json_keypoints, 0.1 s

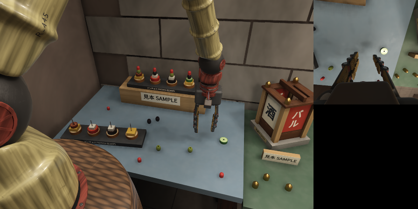R 621 -181 82, 1 1 -100, 21 -98 -1, 50. Base. Camera -76 -282 685, 75 32 -58, 36 -93 -5
{"arm": {"points": [620.5, -182.5, 202.2, 614.0, -146.9, 82.5, 628.4, -215.4, 81.8]}, "base": [0.0, 0.0, 0.000]}

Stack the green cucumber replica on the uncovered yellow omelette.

{"arm": {"points": [633.0, -230.5, 189.1, 627.0, -195.8, 69.1, 641.3, -264.3, 69.0]}, "base": [0.2, 0.0, 0.000]}
